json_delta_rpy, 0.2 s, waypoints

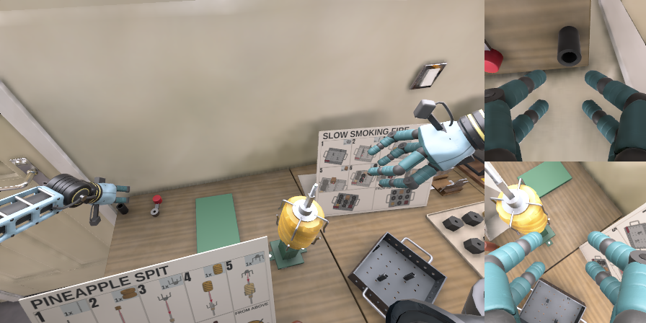R 347 -363 369, 34 48 -81, 82 -58 0, 45, tips 19 -31 131, 19 31 131, -19 31 131, -19 -31 131. L 619 321 78, 49 -7 -87, 15 99 0, 38, tips 18 27 131, 19 -27 131, -19 -27 131, -19 27 131. Base. Head -13 47. Camera 130 -17 688, 67 -15 -73, -22 -98 0

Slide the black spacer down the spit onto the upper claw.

{"right": {"position": {"x": 0.2, "y": -0.2, "z": -0.1}, "thumb": {"thumb_x": 0.0, "thumb_y": -0.3, "thumb_z": 0.6}, "index": {"index_x": 0.0, "index_y": 0.3, "index_z": 0.0}, "middle": {"middle_x": 0.0, "middle_y": 0.4, "middle_z": -0.5}, "ring": {"ring_x": 0.0, "ring_y": -0.4, "ring_z": 0.4}}, "left": {"position": {"x": -1.8, "y": 5.6, "z": -2.7}, "rotation": {"roll": 0.0, "pitch": 0.0, "yaw": -0.4}, "thumb": {"thumb_x": 0.0, "thumb_y": 0.0, "thumb_z": 0.1}, "index": {"index_x": 0.0, "index_y": -0.1, "index_z": 0.1}, "middle": {"middle_x": 0.0, "middle_y": -0.3, "middle_z": 0.1}, "ring": {"ring_x": 0.0, "ring_y": 0.3, "ring_z": 0.1}}, "base": {"forward": -0.1, "left": 0.1, "turn_left": 0.0}}
